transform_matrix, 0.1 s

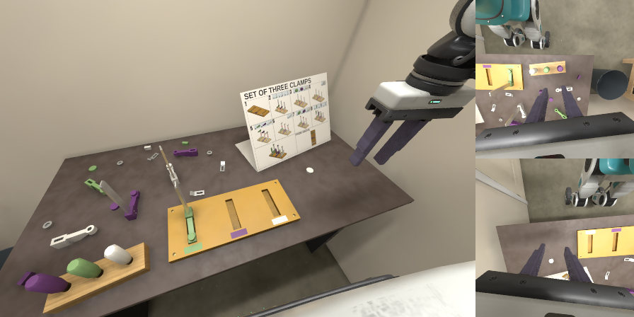R 338 -370 1068, 1 0 -100, 15 99 0, 50. L 326 330 1130, 0 0 -100, -24 97 0, 34. Base. Camera 149 -17 1340, 68 -16 -72, -22 -97 0
right matrix: -0.989 0.150 0.006 0.338 0.150 0.989 -0.004 -0.370 -0.006 -0.003 -1.000 1.068; gripper: 0.050
left matrix: -0.971 -0.239 0.001 0.326 -0.239 0.971 0.002 0.330 -0.001 0.002 -1.000 1.130; gripper: 0.034
base: 0.000 0.000 0.000

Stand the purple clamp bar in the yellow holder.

right matrix: -0.989 0.150 0.005 0.338 0.150 0.989 -0.003 -0.370 -0.005 -0.002 -1.000 1.068
left matrix: -0.971 -0.239 0.001 0.326 -0.239 0.971 0.003 0.329 -0.001 0.003 -1.000 1.130
base: 0.040 -0.002 -0.098
